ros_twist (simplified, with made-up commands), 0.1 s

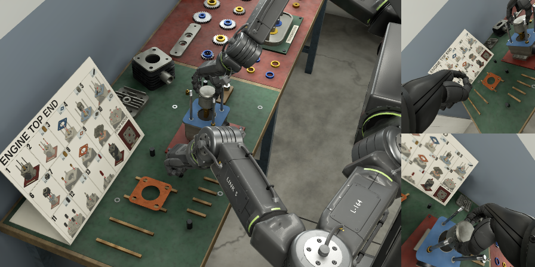R 538 -57 1005, 0 0 -100, 98 -19 0, 43, tips 13 10 105, 20 65 105, 5 66 105, -8 35 47, -18 35 43. L 457 284 1072, -1 0 -100, -96 27 1, 0, tips 28 -65 79, 24 -92 102, 5 -34 54, -8 -32 49, -18 -32 46. Base. Camera 170 928 1954, 25 -64 -73, -93 -37 1

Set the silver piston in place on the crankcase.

right_twist: {linear: {x: 0.005, y: 0.001, z: -0.015}, angular: {x: -0.04, y: -0.02, z: 0.00}}
right_gripper: {position: 0.028}
right_thumb: {thumb_x: 0.000, thumb_y: 0.000, thumb_z: 0.000}
right_index: {index_x: 0.000, index_y: 0.000, index_z: 0.000}
right_middle: {middle_x: 0.000, middle_y: 0.000, middle_z: 0.000}
right_ring: {ring_x: 0.000, ring_y: 0.000, ring_z: 0.000}
right_little: {little_x: 0.000, little_y: 0.000, little_z: 0.000}
left_twist: {linear: {x: 0.000, y: 0.000, z: 0.000}, angular: {x: 0.00, y: 0.00, z: 0.00}}
left_gripper: {position: 0.000}
left_thumb: {thumb_x: 0.000, thumb_y: 0.000, thumb_z: 0.000}
left_index: {index_x: 0.000, index_y: 0.000, index_z: 0.000}
left_middle: {middle_x: 0.000, middle_y: 0.000, middle_z: 0.000}
left_ring: {ring_x: 0.000, ring_y: 0.000, ring_z: 0.000}
left_little: {little_x: 0.000, little_y: 0.000, little_z: 0.000}
cmd_vel: {linear: {x: 0.000, y: 0.000}, angular: {z: 0.00}}
